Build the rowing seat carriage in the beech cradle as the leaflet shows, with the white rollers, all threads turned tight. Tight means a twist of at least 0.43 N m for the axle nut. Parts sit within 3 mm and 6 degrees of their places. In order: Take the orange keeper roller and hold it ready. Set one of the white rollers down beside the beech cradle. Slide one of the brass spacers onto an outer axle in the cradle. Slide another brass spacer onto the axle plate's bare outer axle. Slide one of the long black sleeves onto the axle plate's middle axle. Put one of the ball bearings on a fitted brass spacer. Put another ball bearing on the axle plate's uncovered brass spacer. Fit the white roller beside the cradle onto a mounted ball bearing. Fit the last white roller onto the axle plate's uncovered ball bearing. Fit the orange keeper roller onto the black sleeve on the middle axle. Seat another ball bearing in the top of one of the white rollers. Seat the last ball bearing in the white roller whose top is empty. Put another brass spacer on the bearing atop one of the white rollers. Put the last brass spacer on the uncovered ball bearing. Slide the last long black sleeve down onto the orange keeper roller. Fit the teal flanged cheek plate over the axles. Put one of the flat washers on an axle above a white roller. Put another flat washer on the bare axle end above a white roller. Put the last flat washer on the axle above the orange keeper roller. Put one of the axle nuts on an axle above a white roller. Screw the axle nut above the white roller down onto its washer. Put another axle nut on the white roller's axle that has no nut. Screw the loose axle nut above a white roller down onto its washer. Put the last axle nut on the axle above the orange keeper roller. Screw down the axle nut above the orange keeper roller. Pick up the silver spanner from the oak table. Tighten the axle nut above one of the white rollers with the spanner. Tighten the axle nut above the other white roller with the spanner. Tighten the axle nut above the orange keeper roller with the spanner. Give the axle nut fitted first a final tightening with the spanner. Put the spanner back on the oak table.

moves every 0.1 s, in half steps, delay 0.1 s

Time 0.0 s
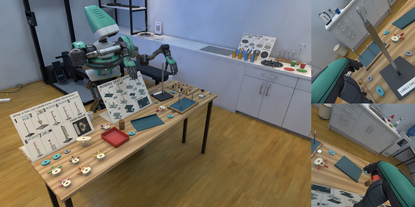C529 R460652639499600500553501416096t515488623i521606624m504606625r487607622l472604602e373613617 L535675718500600500446500584096t515512623i521394624m504394625r487393622l472396602e474673789

hold
Lm500502500
Li498500500m500519499r500511501l500502501
Li496500500m500544485r500542494l502524507
Li495500500m502556462r502564467l506554496
Lm502542456r503552448l507562468
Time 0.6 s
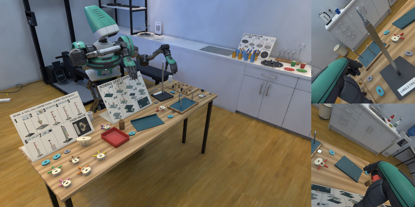C529 R460653639499600500553501416096t515488623i521606624m504606625r487607622l472604602e373613617 L535675718500600500446500584081t515512623i517394624m504438610r488436614l474422609e474673789

Li498500500m502519468r502525456l504539454
Ll502512462
Lm500501494r500500495
Li500501500m500500495r500499495l501499494
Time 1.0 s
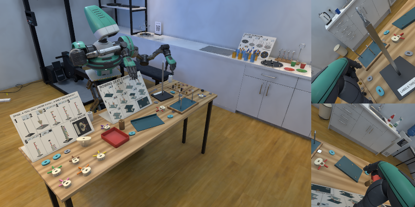C529 R460653639499600500553501416096t515488623i521606624m504606625r487607622l472604602e373613617 L535675718500600500446500584071t515512623i516395624m506457578r490461571l479461562e474673789

R486498491500492500500 L488506508500504502500t500494501i500506501
R463496477500480500500 L469518519498510504500t500489501i500511501l500500499
R436494458500472500500 L445534532496518508500t500488501i499515498
R414490443500470498500 L425546543494526510500t500489499i499514492
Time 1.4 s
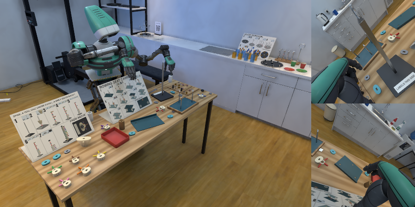C529 R456652636499600500561501421096t515488623i521606624m504606625r487607622l472604602e368613615 L531677721499600499450500587059t515504624i516404625m506457574r490460567l479461559e471674790

R400486434500478498500 L409556539494532512500t500489493i500513485
R395484430 L401560524495534516500t500487486i501511485
R397480430500508502500 L400560498497536516500t500489484i501509490
R399478428500524502500 L403558469497536516500t501491488i501504496
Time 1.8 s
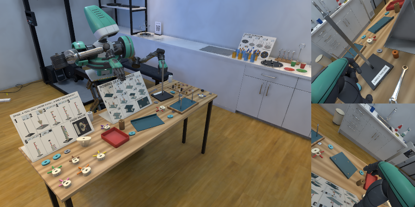C529 R433649620500600500569500427096t515488623i521606624m504606625r487607622l472604602e335617612 L509690726488599497474500596032t516487612i516423608m506457574r490460567l479461560e450681792

R395476432500540500500 L412556443497530516500i500502499
R392476438500550500500 L419554427497520516500i500501500
R386476450500556502500 L433550412497502516500i500502500r500500499
R382478460502562502500 L445548404497486516500t500497500i501505499m500500498r500500498l500500499
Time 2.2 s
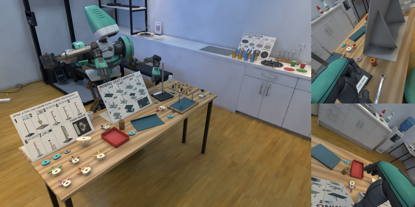C529 R410644608500600500542500409096t515488623i521606624m504606625r487607622l472604602e318618617 L492702712477597497487500599025t516482606i516426607m506457574r490460566l479461560e445683791

R383480470502566500500 L456546400497472514500t500499500i500501500m501500500r500500499l501500500
R385480476500566500500 L466544399496464512500i500498500m500500501
R401484484500558502500 L477542417496466510500r500500501l500500501
R424488489500546502500 L488542446498476506500
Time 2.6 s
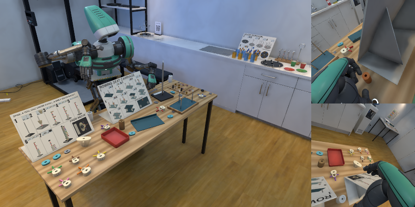C529 R387641602501600500500500400096t515488623i521606624m504606625r487607622l472604602e306618624 L485711693469594490468500595024t516480606i517426607m506457574r490460566l479461559e442688783

R456492494500528502500 L495534474498486502500
R482494499500512502500 L500516490
R498498500500504502500 L500504498
hold
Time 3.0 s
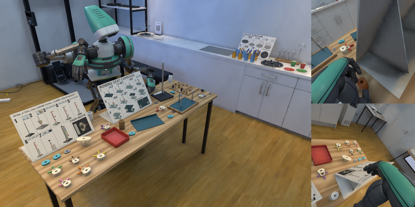C529 R382640602501600500487500401096t515488623i521606624m504606625r487607622l472604602e304619625 L484715689468594487462500592025t516481606i517425607m506457575r490460566l478461560e440689782

hold
L504506498
L512516492
L514524490e503508486
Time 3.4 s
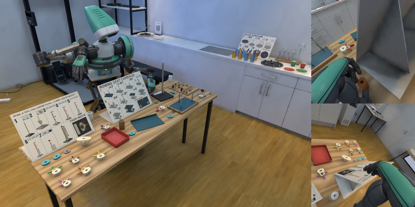C529 R382640602500600500487500401096t515488623i521606624m504606625r487607622l472604602e304619625 L485717688468594487462500592025t516481606i517425607m506457575r490460566l478461560e440690781

L510524494
L504522496
L500520498
L500514500
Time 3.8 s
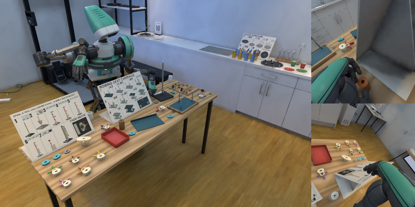C529 R382640602500600500487500401096t515488623i521606624m504606625r487607622l472604602e304618625 L486721687468594487462500592025t516481606i517425607m506457575r490460566l478461560e440691779

hold
hold
hold
Lt500496500i500504501
hold
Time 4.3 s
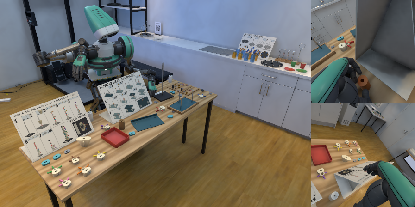C529 R382640602500600500487500401096t515488623i521606624m504606625r487607622l472604602e304619625 L486723687469594487462500592024t516480606i517426607m506457574r490460566l478461560e440691779

Li500505500
Li501505500
L500500500t501499500i501505500
Lt501498500i501505500
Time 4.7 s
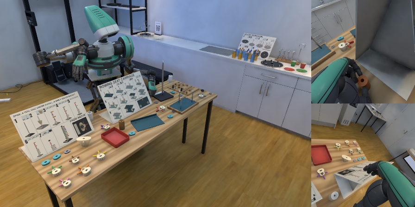C529 R382640602500600500487500401096t515488623i521606624m504606625r487607622l472604602e304618625 L486723687469594487462500592017t517476606i517432608m506457575r490460566l478461560e440691779

Lt500497500i500505500
Lt500496500i500505500
Lt500496500i500505500
Lt500499499i500502499m500500499
Lt500497498i501504497m500500497r500500497l501500498
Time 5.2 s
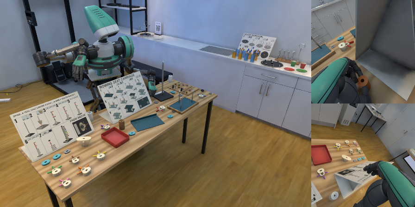C529 R382640602500600500487500401096t515488623i521606624m504606625r487607622l472604602e304618625 L486723687469594487462500592012t517474607i517436609m506457574r490460566l478461560e440691779

Lt501494497i502507496
Lm500500497r500500497l501499497
Lt500493497i501509496m500500497r500500497l501500497
Lm500500497r500500497
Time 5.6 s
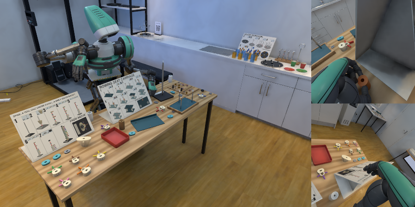C529 R382640602500600500487500401096t515488623i521606624m504606625r487607622l472604602e304619625 L486723687469594487462500592011t518472606i518436608m506457571r490460563l479460557e440691779

Lm500500497r500500497l500500498
Lt500493497m500500497r500500497l500500498
hold
Lm500500497r500499497l500499498
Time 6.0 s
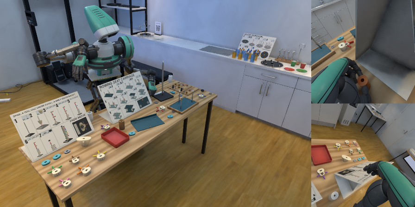C529 R382640602500600500487500401096t515488623i521606624m504606625r487607622l472604602e304618625 L486723687469594487462500592011t518472607i518436608m506457566r490460559l479460554e440691779

hold
Lm500500497l500499498
hold
Lm500499498r500499499l500499499
Rm500498500
Ri498500500m500481499r500489501l500498501
Ri496500500m500456485r500458494l502476507 Lm500499500r499499499
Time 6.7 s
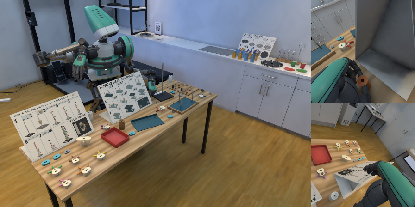C529 R382640602500600500487500401096t515488623i521606624m504601625r488605622l472604602e304618625 L486723687469594487462500592011t518472607i518436608m506456563r490458557l478458551e440691779

Ri495500500m502444462r502436467l506446496
Rm502458456r503448447l507438468
Ri498500500m502481468r502476453l504461454
Rl502488462
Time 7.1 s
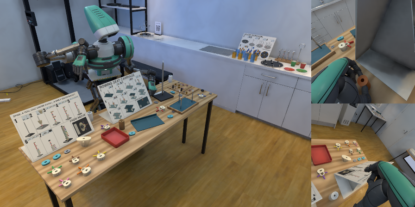C529 R382640602500600500487500401071t515488623i516604624m506544582r490540574l478538577e304618625 L486723687469594487462500592012t518472607i518436608m506455563r489458556l478458551e440691779

Rm500499494
Rm500500495r500500498
Rr500500498l500500498 L500488502500502500500
L500470508500504500500
